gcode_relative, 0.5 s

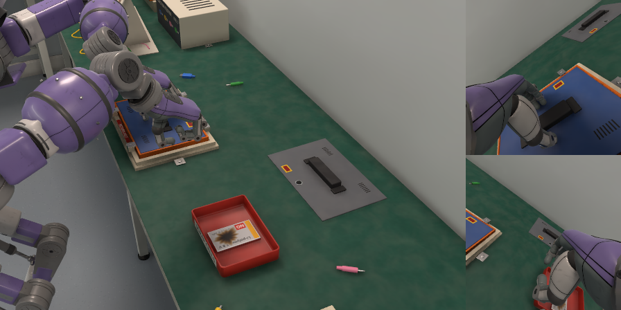R 573 -163 150, 0 0 -100, 94 35 0, 12, tips 18 28 106, 17 66 108, 7 43 74, -10 40 66. L 501 119 48, 2 -2 -100, -95 -31 -1, 55, tips 15 -12 125, 22 -82 125, 4 -82 126, -13 -82 122. Base. Camera 647 -1016 768, 3 80 -61, 100 -5 -2

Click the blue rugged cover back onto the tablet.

T1 G91 G1 X0.0 Y0.0 Z0.0 A0.0 B0.0 C0.0 S12.0
T2 G91 G1 X-0.2 Y-0.4 Z0.2 A0.0 B0.0 C0.0 S50.6
T2 M100 (thumb) -0.3 -3.7 0.0
T2 M100 (index) -1.0 3.5 0.1
T2 M100 (middle) 0.0 3.3 -0.5
T2 M100 (ring) 0.0 3.9 0.0
